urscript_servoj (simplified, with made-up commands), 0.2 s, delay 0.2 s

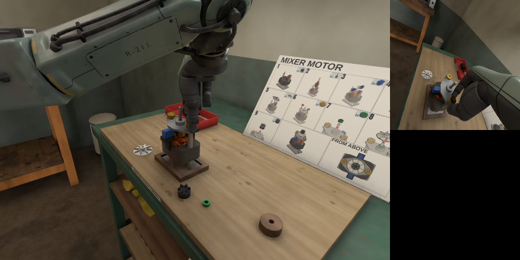R joints 4 31 82 38 -105 -72, 650 83 157, 0 0 -100, 17 99 0, 7, tips 19 36 149, 21 74 150, 8 52 90, -13 48 80. Torso joints 726. Camera 524 -346 350, 27 86 -43, 96 -29 2
servoj([0.0731, 0.5340, 1.4340, 0.6681, -1.8268, -1.2492])
rq_move(239)
set_thumb([0.019, 0.036, 0.149])
set_index([0.021, 0.074, 0.150])
set_middle([0.008, 0.052, 0.090])
set_ring([-0.013, 0.048, 0.080])
set_torso([0.726])

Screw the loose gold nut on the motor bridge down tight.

servoj([0.0350, 0.3573, 1.7238, 0.4446, -1.5957, -0.6691])
rq_move(255)
set_thumb([0.021, 0.052, 0.145])
set_index([0.023, 0.061, 0.146])
set_middle([0.008, 0.052, 0.083])
set_ring([-0.013, 0.049, 0.074])
